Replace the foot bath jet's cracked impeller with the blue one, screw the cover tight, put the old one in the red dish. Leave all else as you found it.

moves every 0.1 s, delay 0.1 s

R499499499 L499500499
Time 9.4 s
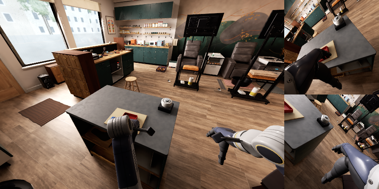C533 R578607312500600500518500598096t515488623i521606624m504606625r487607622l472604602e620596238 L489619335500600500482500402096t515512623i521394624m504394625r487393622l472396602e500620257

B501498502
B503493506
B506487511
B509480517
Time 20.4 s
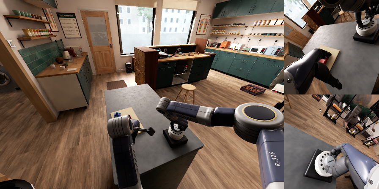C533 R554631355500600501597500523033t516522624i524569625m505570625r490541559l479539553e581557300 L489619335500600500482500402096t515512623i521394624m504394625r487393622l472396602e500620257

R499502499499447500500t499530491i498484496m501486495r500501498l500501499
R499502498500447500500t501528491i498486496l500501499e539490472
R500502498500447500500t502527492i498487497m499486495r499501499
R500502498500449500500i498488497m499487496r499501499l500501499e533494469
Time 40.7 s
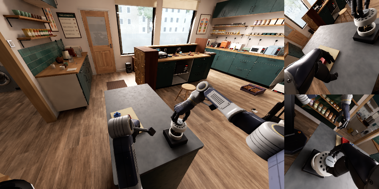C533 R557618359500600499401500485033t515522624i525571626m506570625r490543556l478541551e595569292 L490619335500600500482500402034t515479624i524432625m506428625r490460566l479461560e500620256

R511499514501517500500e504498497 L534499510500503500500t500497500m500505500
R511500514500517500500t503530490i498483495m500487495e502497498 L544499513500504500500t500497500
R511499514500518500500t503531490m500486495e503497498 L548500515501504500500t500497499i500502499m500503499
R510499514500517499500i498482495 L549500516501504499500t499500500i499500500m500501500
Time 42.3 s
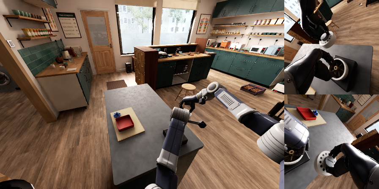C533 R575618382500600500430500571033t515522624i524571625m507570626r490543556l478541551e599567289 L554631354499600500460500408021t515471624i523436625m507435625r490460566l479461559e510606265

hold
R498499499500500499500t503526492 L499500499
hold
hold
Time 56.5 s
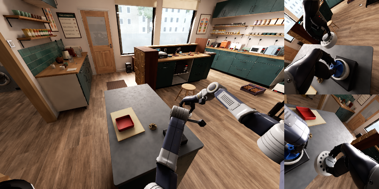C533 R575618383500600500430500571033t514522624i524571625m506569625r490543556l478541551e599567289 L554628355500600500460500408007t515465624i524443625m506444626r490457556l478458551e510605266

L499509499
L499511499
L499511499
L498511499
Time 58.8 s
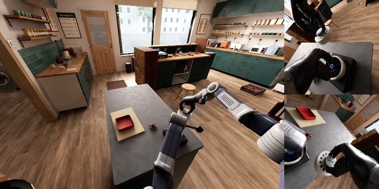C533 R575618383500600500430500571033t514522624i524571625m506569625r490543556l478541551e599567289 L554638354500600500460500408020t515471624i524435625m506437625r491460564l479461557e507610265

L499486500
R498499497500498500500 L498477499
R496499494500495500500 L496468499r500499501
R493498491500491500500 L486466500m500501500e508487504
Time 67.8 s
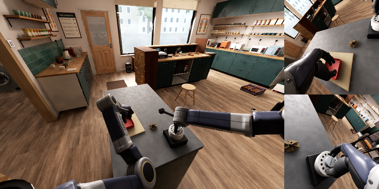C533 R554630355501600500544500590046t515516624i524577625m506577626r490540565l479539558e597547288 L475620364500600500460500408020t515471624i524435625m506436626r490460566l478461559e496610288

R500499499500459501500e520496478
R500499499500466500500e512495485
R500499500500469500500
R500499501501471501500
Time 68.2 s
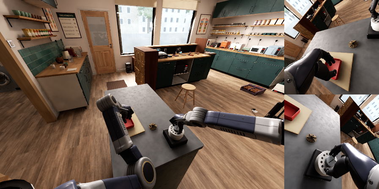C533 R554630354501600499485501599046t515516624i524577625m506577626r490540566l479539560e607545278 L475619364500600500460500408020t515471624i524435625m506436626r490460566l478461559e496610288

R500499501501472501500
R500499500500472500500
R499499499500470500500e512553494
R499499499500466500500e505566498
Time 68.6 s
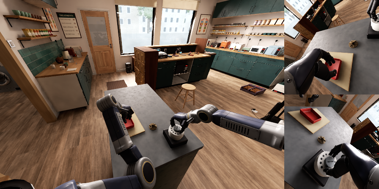C533 R554629355500600500445500583046t515516624i524577625m506577626r490540566l479539560e612554274 L475620364500600500460500408020t515471624i524435625m506436626r490460566l478461559e496610288

R500500499500463500500e494558505
R500501499500459499500
R499501499500454499500
R498500499500450499500
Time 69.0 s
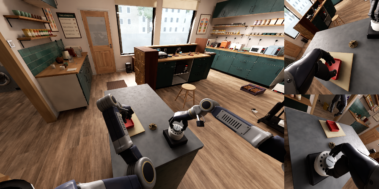C533 R554629355500600500408500539046t515516624i524577625m506577626r490540566l479539560e611577276 L475619364500600500460500408020t515471624i524435625m506436626r490460566l478461559e496610288

R498499499500449500500
R499499499500449500500e451487541
R499499499501449499500
R499498499501463499500
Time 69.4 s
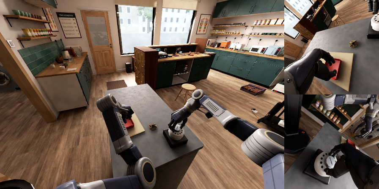C533 R554630355499600500407499463046t515516624i524577625m506577626r490540566l479539560e594577292 L475619364500600500460500408020t515471624i524435625m506436626r490460566l478461559e496610288

R499498498500484498500
R501498498500496498500
hold
Rt500501500i500499500m500498500
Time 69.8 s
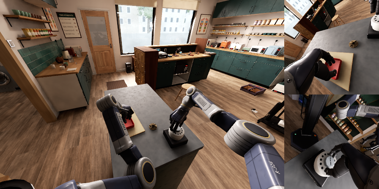C533 R554629355500600500419500442046t515516624i524577625m506577626r490540566l479539560e583574299 L475619364500600500460500408020t515471624i524435625m506436626r490460566l478461559e496610288

Rt500505500i500495500m500494500
hold
R499499499t500505500i500495500m500494500
Rt500504500i500495500m500496500
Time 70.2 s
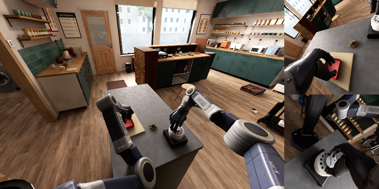C533 R554629355500600500419500442038t515520624i524573625m506572626r490540566l479539560e583574299 L475620364500600500460500408020t515471624i524435625m506436626r490460566l478461559e496610288

Rt501508498i500496499m500495498l500500499
Rt502524493i499488497m500488495r500500497l501500498
Rt503536486i498482494m499482492l501500497
Rt503534488i498483495m499483493r500500497
R500499498500514500500i497482495m499482493r500500497l501501497e517500491
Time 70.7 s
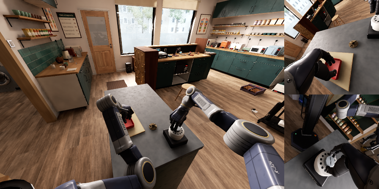C533 R554629355500600500419500442034t515523624i524571625m506571625r490540564l479539558e582574299 L475619364500600500460500408020t515471624i524435625m506436626r490460566l478461559e496610288

R499499498501535500500t503531490i498483496m500483494r500500497
R500499498501548500500t503529491i498484496m500484495l501500498e553508465
R500499499500552501500t502526492i498486496m500486495r500500497l500500498
R499500499500551501500t502522494i498488497m500488496l500500498
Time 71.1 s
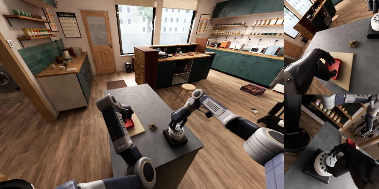C533 R554629355501600500402501483033t515523624i524571625m506570625r490540561l479540555e598575289 L475619364500600500460500408020t515471624i524435625m506436626r490460566l478461559e496610288

R499499499501550500500t502519496i498490498m500490497r500501497l500500498e532496466
R499499499501546500500t502516496i499492498m500491497l500501498e525482472
R499499499501540501500e515474484
R499499499500536501500t502515496m500492497r499501499
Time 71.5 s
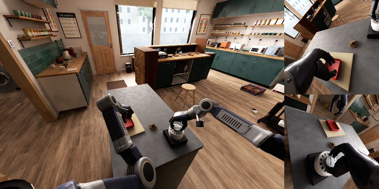C533 R554630355501600500416501554034t515522624i524571625m506571625r490541558l479540552e612573275 L475620364500600500460500408020t515471624i524435625m506436626r490460566l478461559e496610288

R499499499500534501500t502519496i498491498m500490497l500501499
R499499499500531500500t503523494i498489498m499488496r500501499e496465503
R499499499500529500500t503526492i498487497m499487495r500501499e489461509
R498500499500529500500l500501500
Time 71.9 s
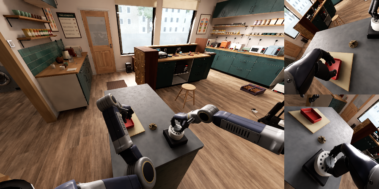C533 R554629355500600500449500586034t515522624i524571625m507570625r490542557l478541551e614559272 L475619364500600500460500408020t515471624i524435625m506436626r490460566l478461559e496610288

R498500499500532500500t503525493m500487496r500501499
R499499499500535500500
R499499499500537500500e482497520
R499500499500543500500t503523494i498488497m500488496
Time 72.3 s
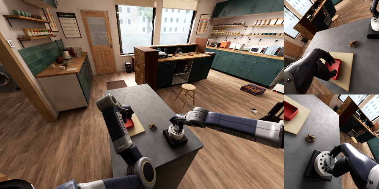C533 R554630355500600500500500600033t514522624i524571625m506570625r490543556l478542551e608550278 L475619364500600500460500408020t515471624i524435625m506436626r490460566l478461559e496610288

R499500499500550500500t503521494i498489497m500489496e467504532
R499500500500552500500t503520495i499490498
R499500500500552500500m500490497e461512531
R499499500500553500500i499491498
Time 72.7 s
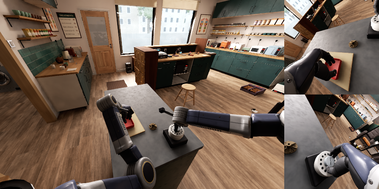C533 R554630355500600500557500582033t515522624i524570625m506570625r490543556l478542551e596551290 L475619364500600500460500408020t515471624i524435625m506436626r490460566l478461559e496610288

R499500499500553500500t504520495e461517524
R499500499499552500500m499491497
R499500500499552500500e462519517
R499500499500553500500
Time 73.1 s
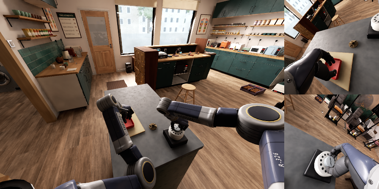C533 R554630355500600501600500507034t514522624i524570625m506570626r490543556l478542551e580558300 L475619364500600500460500408020t515471624i524435625m506436626r490460566l478461559e496610288

R499500499500549500500
R499500499499530501500
R499500499499511501500t506521495i499490498m500489497
Rt506522494i498489497m500488496
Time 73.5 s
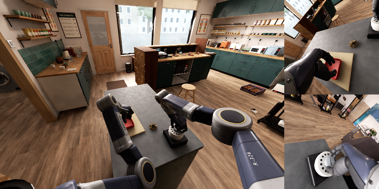C533 R554630355501600500584499445034t513522624i524570625m505571626r490543556l478542551e568565304 L475620364500600500460500408020t515471624i524435625m506436626r490460566l478461559e496610288

R499499499500500501500
hold
R500500499t503517496i499491498m500491497
R500500499500499501500t501505499i500497499m500497499
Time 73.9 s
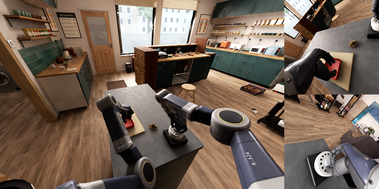C533 R554630355501600500583499444033t515522624i523571625m505570626r490543556l478542551e568565304 L475619364500600500460500408020t515471624i524435625m506436626r490460566l478461559e496610288

R500499499500498501500t500499500i500501500m500501500
R500499499500494501500t500498500i500502500m500502500
R500500499500487501500t500497500i500503500m500503500e505494499 Le500499501
R499500499499471501500t500496500i500504500m500504500
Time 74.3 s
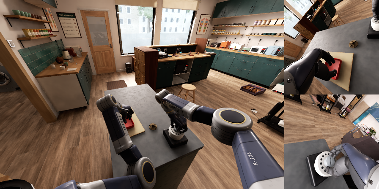C533 R554630355501600501585500447037t515520624i523573625m505572626r490543556l478542551e569565304 L475620364500600500460500408020t515471624i524435625m506436626r490460566l478461559e496610288

R499500499499456500500m501505499r500498504l501498503e524484492
R500499498500449500500m501503499r500499504l500499503
R500499497500448500500m501501500r500498507l500499504e535482484
R500500498500448500500l500499502
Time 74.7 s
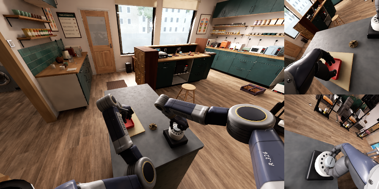C533 R554630355500600500600500505045t515517624i523576625m506577625r490541559l478541553e580558300 L475619364500600500460500408020t515471624i524435625m506436626r490460566l478461559e496610288

R499500498500447500500r500500504l501498504e537485477
R499499498500447500500r500500502
R499499499500448500500r500500502l501499503e537491470
R499499499499449501500r500500502
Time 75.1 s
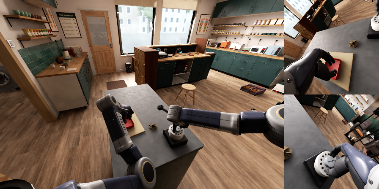C533 R554630355501600500565499576045t515516624i523577625m506577626r490541564l479539557e596551290 L475620364500600500460500408020t515471624i524435625m506436626r490460566l478461559e496610288

R500499499500451501500r500500502l500500502e528495471
R500499499500458501500e518492478
R499499499500467501500
R499499500500471501500e511506489
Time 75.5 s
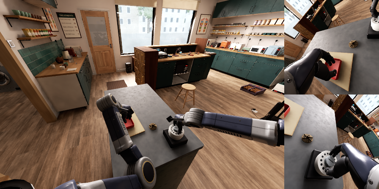C533 R554630354501600500505500600045t515516624i523577625m506577626r490541566l479539559e607548278 L475619364500600500460500408020t515471624i524435625m506436626r490460566l478461559e496610288

R500499501500471501500
R500499501501471500500
R500499500501472500500e511541494
R500499499500472500500e507548497
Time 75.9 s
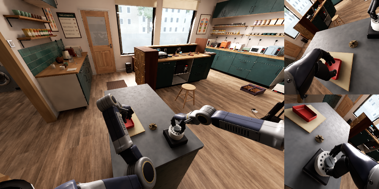C533 R554630355500600500455500589045t515516624i523577625m506577626r490541566l479539560e612554273 L475619364500600500460500408020t515471624i524435625m506436626r490460566l478461559e496610288

R499499499500467500500e499552502
R499499499500461500500e489553509
R499500499500457499500
R499501499500453499500
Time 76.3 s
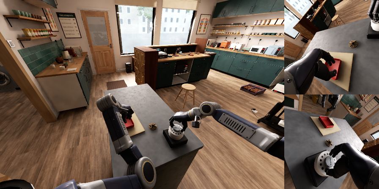C533 R554629355500600500417500556045t515516624i523577625m506577626r490541566l479539560e612576274 L475619364500600500460500408020t515471624i524435625m506436626r490460566l478461559e496610288

R499500499500449499500
R498500499500447500500e455490542
R498499499500452500500
R499497499501471499500
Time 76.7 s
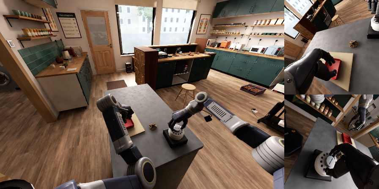C533 R554630355499600500401499484045t515516624i523577625m506577626r490541566l479539560e598578289 L475619364500600500460500408020t515471624i524435625m506436626r490460566l478461559e496610288

hold
hold
hold
hold
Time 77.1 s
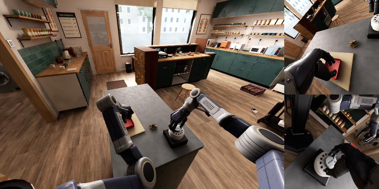C533 R554630355500600500408500460045t515516624i523577625m506577626r490541566l479539560e591576294 L475619364500600500460500408020t515471624i524435625m506436626r490460566l478461559e496610288

hold
R499500500
R500500500
R500500499
